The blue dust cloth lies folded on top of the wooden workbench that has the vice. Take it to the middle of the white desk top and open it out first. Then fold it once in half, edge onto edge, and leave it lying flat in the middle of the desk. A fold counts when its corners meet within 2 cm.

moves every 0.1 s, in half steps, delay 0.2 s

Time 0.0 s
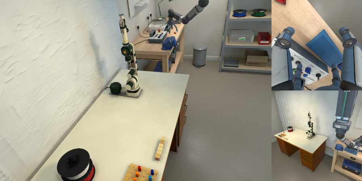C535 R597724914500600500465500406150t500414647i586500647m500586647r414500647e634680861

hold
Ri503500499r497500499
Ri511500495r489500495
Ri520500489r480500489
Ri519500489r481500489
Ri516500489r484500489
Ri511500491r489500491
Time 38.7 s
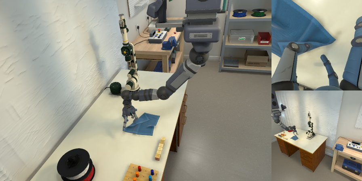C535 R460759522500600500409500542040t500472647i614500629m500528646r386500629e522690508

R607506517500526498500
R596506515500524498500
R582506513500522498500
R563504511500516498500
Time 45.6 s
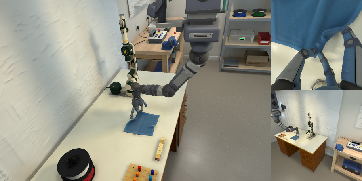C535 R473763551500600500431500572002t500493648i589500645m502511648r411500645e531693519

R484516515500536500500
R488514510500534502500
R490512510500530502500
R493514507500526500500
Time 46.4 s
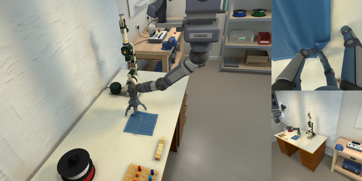C535 R467769557500600500471500596002t500494648i589500645m503511648r411500645e521683526

hold
hold
R498500500t500513493r499500500
Rt500505496i507500497m497490494r493500497
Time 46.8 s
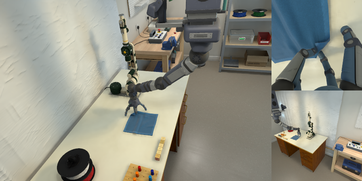C535 R467769557500600500474500597002t500494648i589500645m503511648r411500645e521683527

R496500503t500491498i514500492m497504497r486500492
R496500503500500502500t500483499i520500487m497513499r483500490
R488498510503500506500t500482499m497515499r484500489
R483500515505500507500i510500493m499512501r488500491
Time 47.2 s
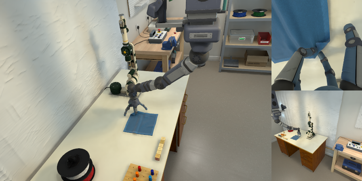C535 R466769558500600500474500597008t500489647i599500640m502512646r401500641e520682527

R474496523506500511500t500496500i505500496m500505501r492500494
R472492526506500511500i504500497
R476478525505500507500i503500498
R481462516500500502500
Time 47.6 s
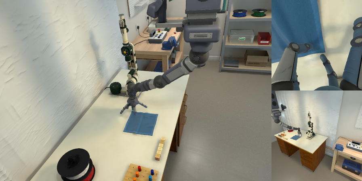C535 R462769561494600503474495596036t500474646i612500631m500526647r386500629e519680528

R496448501495498493500
R509444484491492485500r498500498
R525464457494480487500
R537486438497470492500
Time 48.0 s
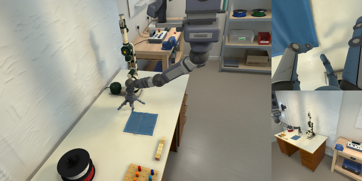C535 R459760563495600502473496596035t500474647i615500629m500526647r387500631e518678530

R549502426499464496500
R549504424500464498500
R550506420498464498500
R549504422500462500500
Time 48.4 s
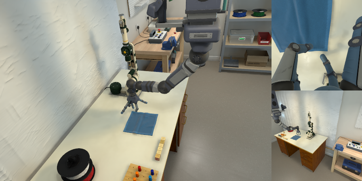C535 R467757550500600501452499588035t500474647i615500629m500526647r387500631e526688522

R549504422500462500500
R549506422500464498500
R547506422500464498500
R547504424498464500500
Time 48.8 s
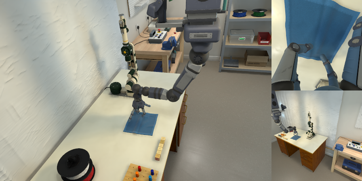C535 R477757533500600500430499571035t500474647i615500629m500526647r387500631e539699511

R547504424498464500500
R547504426500464498500
R542504431500468498500
R536502440498472500500
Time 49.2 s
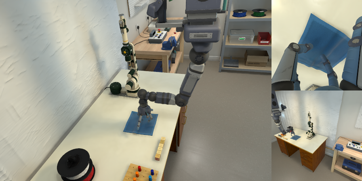C535 R488758517500600500413500550035t500474647i615500629m500526647r387500631e551704503

R528502454498478500500
R521502470500484500500
R509500484
hold
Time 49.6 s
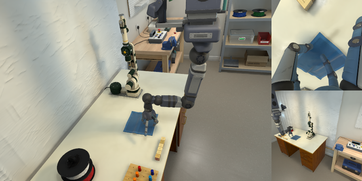C535 R495759505500600500405500532035t500474647i615500629m500526647r387500631e560706498

hold
hold
R496520503
R491540506
R491548508
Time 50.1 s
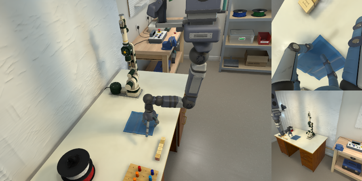C535 R496759504500600500405500530035t500474647i615500629m500526647r387500631e562706498

R491544508
R495536505500498500500
R496526503
R498520500
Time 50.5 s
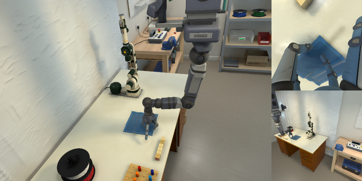C535 R494768505500600500405500530035t500474647i615500629m500526647r387500631e560706498

R498518500
R500510500
hold
R502502500m500501500
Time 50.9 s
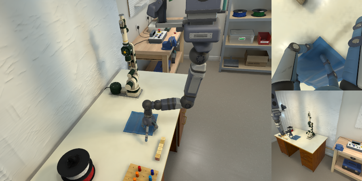C535 R493773505500600500404500529034t500474647i615500629m500525647r387500631e560706499

hold
Rt500502500m500498500r498500498
R498502500t500505500m500496500
R494502501t500505500m500496500
R494502503t500505500m500496500
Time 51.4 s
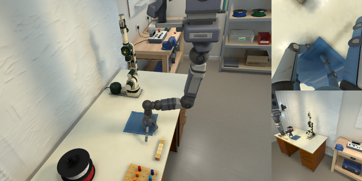C535 R493773505500600500404500529032t500476647i615500629m500524646r387500631e560706499

R494502503t500505500m500496501
R494500501t500505500m500496501
R494500501t500505500m500496501
R494502501t500505500m500496500
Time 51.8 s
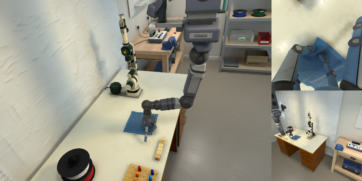C535 R492773506500600500404500529018t500483647i615500629m500517646r388500631e558706499

R494502503t500505500m500495500
R494502503t500505500m500495500
R494502501t500506500
R492502501t500501499m499495500
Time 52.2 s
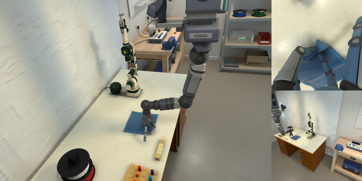C535 R490773506500600500404500529009t500488647i615500629m500513646r388500631e557705499

R494502501m500495500
Rm500494500
Rm500494500
Rm500498499
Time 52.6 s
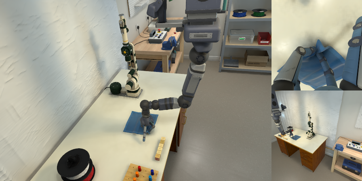C535 R489773507500600500404500529005t500488647i615500629m500508647r388500631e556705499

R500500502t500507497i499500501m500493496r499500499
R489484504t500510496i495500504m500491494r503500502
R475464509i493500506r505500504
R463452511i494500505r505500504
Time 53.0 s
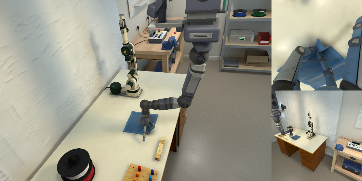C535 R489773507500600500404500529003t500487647i614500630m500507647r388500632e555705499

R461450511i494500505r503500502
R456450512
R452456515
R446466516i498500501r498500499
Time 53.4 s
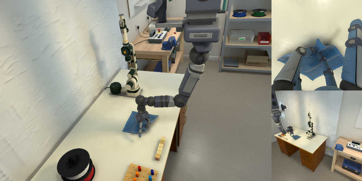C535 R481762509500600500404500529003t500488647i606500636m500507647r397500639e549703500

R442480517
R440500517
R442518519i496500502
R446526516i495500503
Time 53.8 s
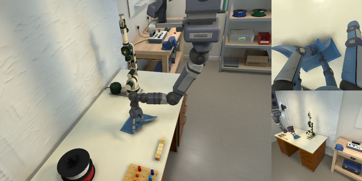C535 R469756513500600500404500529003t500488647i603500638m500507647r397500639e537699502

R452530515i494500503
R456532514i495500503
R460532514i495500502
R465530509
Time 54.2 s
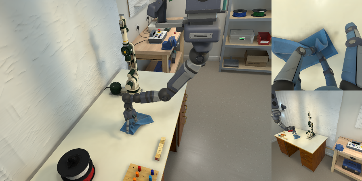C535 R458762516501600500404501529003t500488647i598500641m500507647r397500638e525692505

R471524507
R485514505
hold
hold
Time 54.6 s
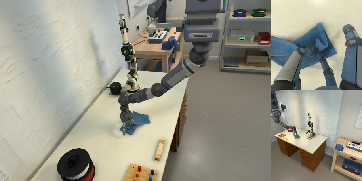C535 R451768518500600500404500529003t500488647i593500643m500507647r397500638e513682507

hold
hold
R495500497500508500500
R490500492500516500500
R486500488499520504500
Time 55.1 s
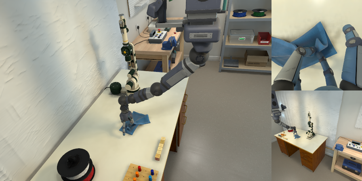C535 R451768519500600500404500529003t500488647i593500643m500507647r397500638e512681508

R488502490499520508500
R491502494501518506500
R493500493500514502500
R493500497
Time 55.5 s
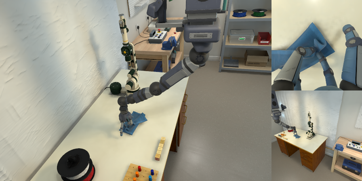C535 R448769517497600500409497542003t500489647i594500643m501507647r397500638e511680507

hold
hold
hold
R498500500t500505497i503500499m499492496r499500499
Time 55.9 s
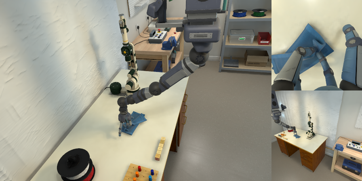C535 R447769516496600500412497548003t500489647i594500643m501508647r397500638e510679507

Rt500497498i508500496m499502498r495500496
R496498501501500504500t500489499i517500489m499514499r493500494
R496500503501500506500t500487500i514500491m499518500r491500493
R491500506501500508500t500489501i511500492m499516501r492500494
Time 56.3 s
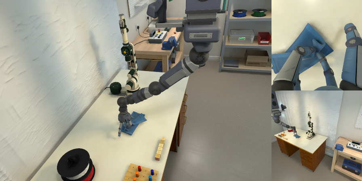C535 R447768516495600501412495547010t500484646i602500639m500511646r393500635e510679507

R482498512502500510500t500495500i507500495m500508500
R474498515503500514500t500499500m500503500
R467496518503500518500
R469484518r498500498
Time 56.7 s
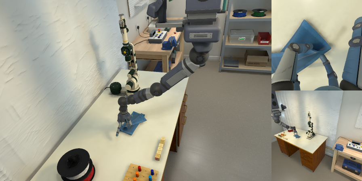C535 R444768518489599502412490547035t500474647i614500630m500525646r387500630e512680507

R476470515i502500498
R496458513499504492500i502500498
R531456515496508480500
R560468526496514476500
